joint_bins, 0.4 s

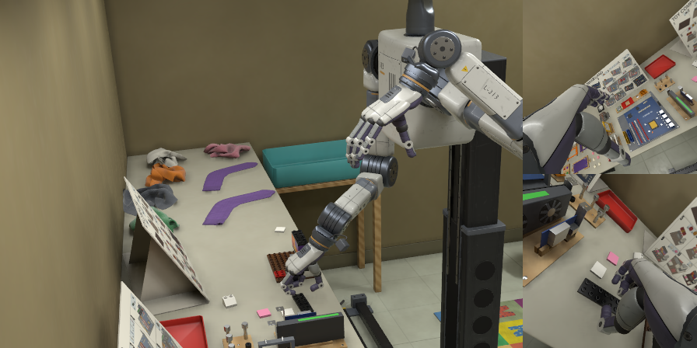R joints 1 -1 -50 87 -28 -63 51, 400 63 32, -1 0 -100, 100 9 -1, 25, tips 16 19 107, 17 75 108, 6 43 74, -10 40 66, -22 39 60. L joints -45 66 90 131 92 -98 18, 311 451 537, 0 0 -100, -100 0 0, 96, tips 15 12 123, 21 -106 124, 4 -106 125, -13 -107 122, -28 -104 102. Torso joints 855. Base. Camera 715 1605 948, -14 -93 -34, -98 17 -7

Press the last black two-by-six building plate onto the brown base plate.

129 127 127 123 126 129 134 67 128 128 128 128 128 128 128 128 128 128 128 128 128 128 128 128 128 128 128 128 128 128 255 128 128 128 128 128 128 128 128 128 128 128 128 128 128 128 128 128 128 128
